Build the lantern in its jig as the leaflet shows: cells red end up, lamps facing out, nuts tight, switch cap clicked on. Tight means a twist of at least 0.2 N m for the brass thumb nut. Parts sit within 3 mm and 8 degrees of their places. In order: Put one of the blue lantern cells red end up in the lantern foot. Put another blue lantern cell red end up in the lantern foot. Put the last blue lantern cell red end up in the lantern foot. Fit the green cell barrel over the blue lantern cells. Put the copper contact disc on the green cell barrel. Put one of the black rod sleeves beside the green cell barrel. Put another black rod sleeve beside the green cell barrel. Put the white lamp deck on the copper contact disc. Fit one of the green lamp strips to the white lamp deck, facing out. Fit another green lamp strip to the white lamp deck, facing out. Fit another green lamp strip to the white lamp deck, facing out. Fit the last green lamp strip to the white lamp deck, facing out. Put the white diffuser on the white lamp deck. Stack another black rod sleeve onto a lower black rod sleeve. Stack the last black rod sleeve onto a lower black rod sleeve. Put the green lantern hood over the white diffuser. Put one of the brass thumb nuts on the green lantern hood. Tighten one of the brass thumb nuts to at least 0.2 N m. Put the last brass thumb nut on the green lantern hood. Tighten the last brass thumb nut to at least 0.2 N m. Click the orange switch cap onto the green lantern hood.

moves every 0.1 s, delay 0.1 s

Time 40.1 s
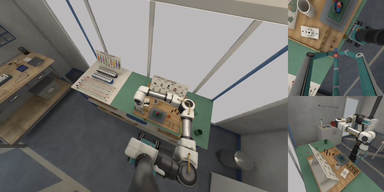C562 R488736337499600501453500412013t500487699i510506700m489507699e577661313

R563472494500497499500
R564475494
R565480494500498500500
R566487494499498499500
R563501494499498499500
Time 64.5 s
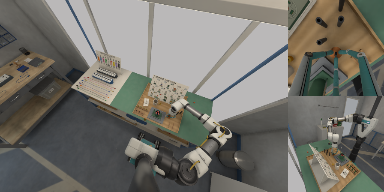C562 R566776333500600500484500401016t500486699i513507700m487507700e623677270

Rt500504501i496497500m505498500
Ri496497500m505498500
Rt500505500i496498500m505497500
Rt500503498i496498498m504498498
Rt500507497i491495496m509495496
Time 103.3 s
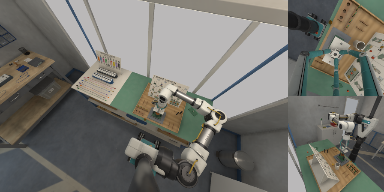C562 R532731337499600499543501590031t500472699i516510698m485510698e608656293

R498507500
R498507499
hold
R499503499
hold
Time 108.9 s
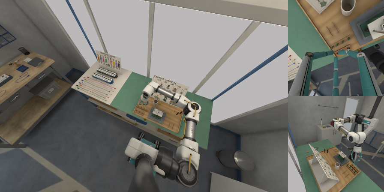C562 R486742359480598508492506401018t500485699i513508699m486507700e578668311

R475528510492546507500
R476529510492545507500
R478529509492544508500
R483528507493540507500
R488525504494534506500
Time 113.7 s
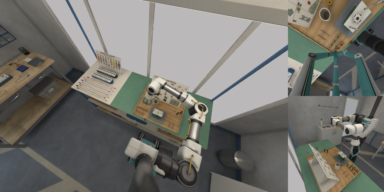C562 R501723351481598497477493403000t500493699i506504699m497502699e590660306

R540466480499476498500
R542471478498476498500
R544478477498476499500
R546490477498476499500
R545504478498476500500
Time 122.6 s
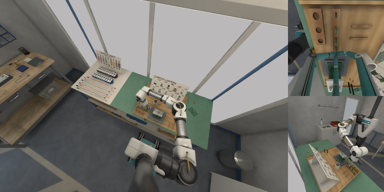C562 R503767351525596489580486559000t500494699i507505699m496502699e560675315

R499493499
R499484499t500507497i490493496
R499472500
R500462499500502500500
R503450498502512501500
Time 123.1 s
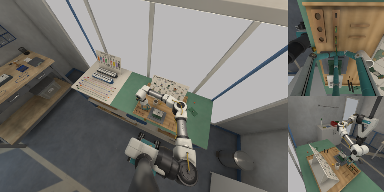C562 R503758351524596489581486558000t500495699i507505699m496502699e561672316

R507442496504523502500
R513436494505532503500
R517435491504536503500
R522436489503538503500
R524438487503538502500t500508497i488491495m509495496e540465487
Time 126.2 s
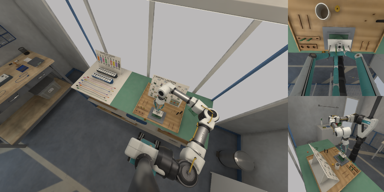C562 R527738338492598481560489421000t500494699i507504699m496502699e603663297

R498502500t501509497i488491494
R498503500t501509497i488490494m507496497
R499503500t501509497
R499503499t501509496m508495496
R499503499t501510496i488489494m509495496
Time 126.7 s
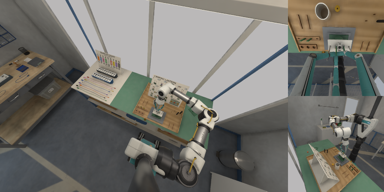C562 R527738338492598481560489421000t500495699i506505699m496502699e603664297

Rt501510496i487489494
Rt501510496
Rt501510496
hold
hold
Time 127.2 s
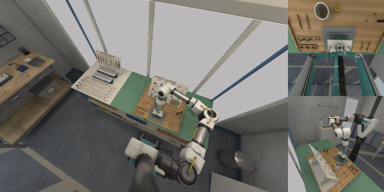C562 R527739338492598481560489421000t500495699i506504699m497502699e603664297

R498501499
R497503498
hold
Rt501507497i490492495m506497497
R498500499t500502499i497497498m502499499
Rt500499500i501500500m499500500
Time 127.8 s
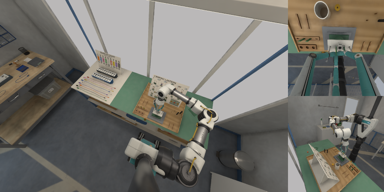C562 R527740337492598481560489421000t500494699i507505699m496502699e603665297

Rt500499500i501501500m499501500
Rt500498500i501501500m498501500
Rt500498500i502501500m498501500
Rt500496500i504502500m497502500
Ri503501500m496503500
Rt500497500i501500500m496502500
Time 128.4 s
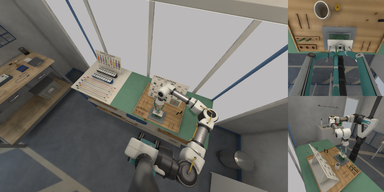C562 R527741337492598481560489421008t500490699i511507699m493504699e603665297

Rm497502501
R499498500t500498501m498501501
R499492500i500500501
R499484500i501500501
R499472499
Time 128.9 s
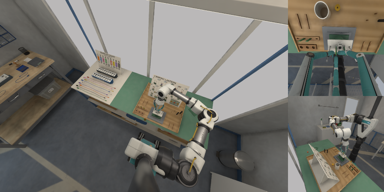C562 R527739337492598481560489421014t500486700i511507700m489507700e603664297

R498463499t500498500i502501500m498501500
R498456499
R496453500500498500500
R488464505502488502500
R477480510504477503500
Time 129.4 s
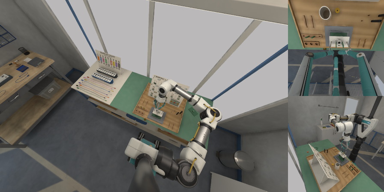C562 R526722338492598481563490423018t500484700i513508700m487508700e602656298

R468503515506466504500
R462520517507461504500
R461532518508458504500
R462538517508457504500
R463540516508456503500
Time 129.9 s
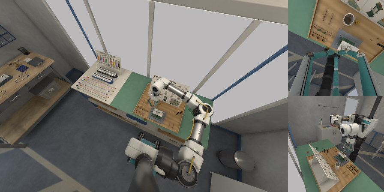C562 R512730345495599487594500466018t500484700i513508700m487508700e590659306

R465541516508456502500
R466542515508456501500
R467543515508457501500
R470542513507459501500
R475539511506463500500
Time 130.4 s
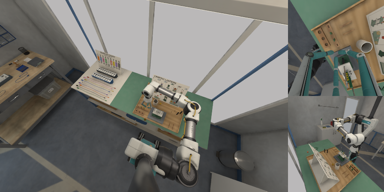C562 R499748352499600495596502528018t500484700i513508700m487508700e577667312

R482533507505469500500
R488526504504477500500
R494519502502485500500
R496513500
R498507500501497500500
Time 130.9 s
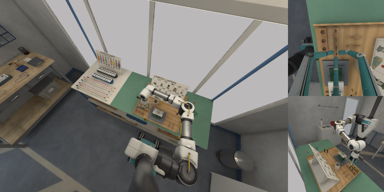C562 R495759355500600499582501557018t500484700i513508700m487508700e572672313

hold
hold
hold
R499505500
R498510500
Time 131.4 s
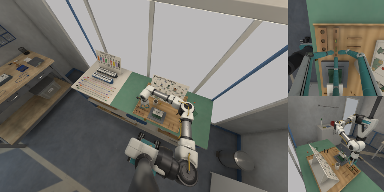C562 R495760355500600500582500558018t500484700i513508700m487508700e572672313

R498514500
R498515499
R499513499
R499510500
hold
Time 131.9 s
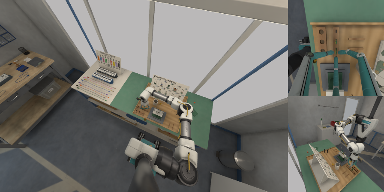C562 R495766355500600500582500558018t500484700i513508700m487508700e571675312

hold
hold
Rt500504500i497498500m503498500
Rt500506500i495497500m505497500
Rt500506500
Rt500506500i495497500m505497500
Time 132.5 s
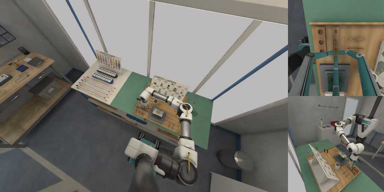C562 R495766355500600500582500558010t500489700i510506700m491505700e571676312

Rt500506500i495497500m505497500
Rt500506500i495497500m505497500
Rt500503499i497497499m502499499
Rt500506497i492494496m507496497
Rt500508496i489492494m510494495
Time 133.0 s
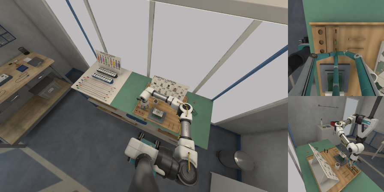C562 R495766355500600500582500558002t500493700i507505701m495503700e571676312

hold
R499498499m508495496
R499492499m508496496
R499484499
R501473498
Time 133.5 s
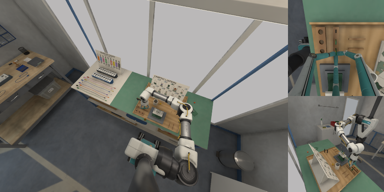C562 R495765355500600500582500558000t500494699i506505700m496502699e571675312

R504463496
R511454491
R519448485
R526445481
R531446478
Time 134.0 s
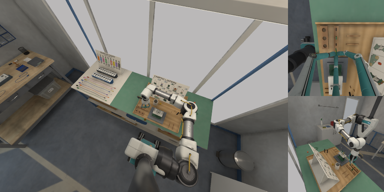C562 R499749352500600500582500558000t500494699i506505700m496503699e580665311

R534448476t500509497i489491495m509495497
R536451474t500510496i488490494m510495496
R538454472t500511495i487489493m512494495
R541460470
R544473468t500511496
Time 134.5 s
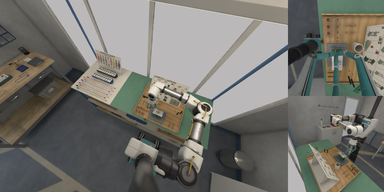C562 R514728342500600501582500558000t500494699i506504699m496503699e597654302

R545489468
R536510474e534503471
R524526482499501499500t500507498i491491496m507496497
R511532491
R503530496
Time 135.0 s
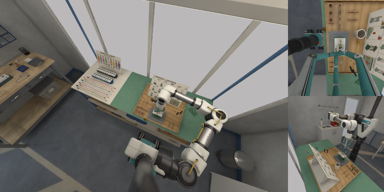C562 R529729331500600500582500557000t500494699i506504700m496502699e609656293

R499521499t500508497
R499515499
R499508499
hold
hold
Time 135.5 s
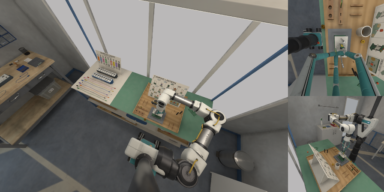C562 R530737331500600500582500557000t500494699i507504700m496502699e609659292

hold
R499500502
R499500505500499500500
R499501507
R499501506
R499501504
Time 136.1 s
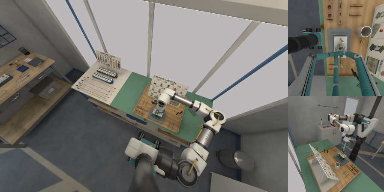C562 R530738332500600500582500558000t500494699i507504700m496502699e609659292

Ri490491495m506497498
R499501500
hold
R498502499
R498502499
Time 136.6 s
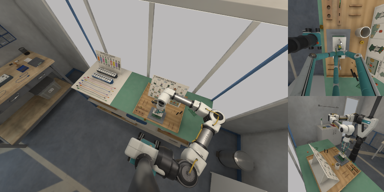C562 R531739333500600500582500558000t500494699i507504700m496502699e609660292

R498503499
R499503500
R499503500
hold
hold
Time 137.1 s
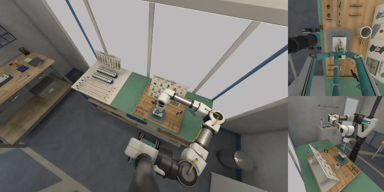C562 R531740333500600500582500558000t500494699i507504700m496502699e609661293

hold
R499501498
R499503497
R499503497
Rt500506498i492493496m504497498
Rt500502499i497498499m501499499
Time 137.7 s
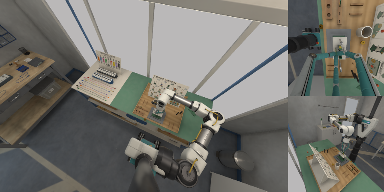C562 R531741333500600500582500558000t500494699i507504700m496502699e609661292

Rt500499500i501500500m499500500
Rt500499500i501501500m499501500
Rt500498500i502501500m499501500
Rt500498500i502501500m498502500
Rt500495500i504502500m495503500
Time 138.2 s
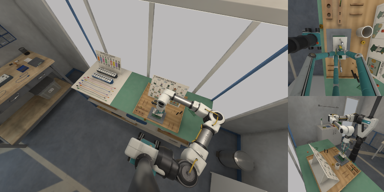C562 R531741332500600500582500558005t500491700i509506700m494504699e609661292

Ri503501500m495503500
hold
hold
hold
R498492499
